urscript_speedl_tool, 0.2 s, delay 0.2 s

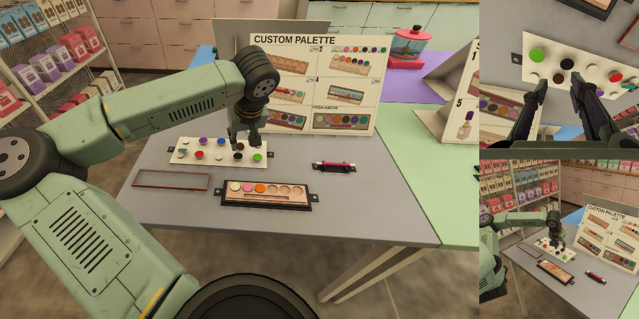R 7 400 453, -8 94 35, -97 0 -23, 40. Camera 472, 0 73 69, 100 0 0

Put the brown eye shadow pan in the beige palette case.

speedl(in_tool([0.000, 0.002, 0.027, 0.06, -0.07, 0.32]), a=5)
rq_move(171)
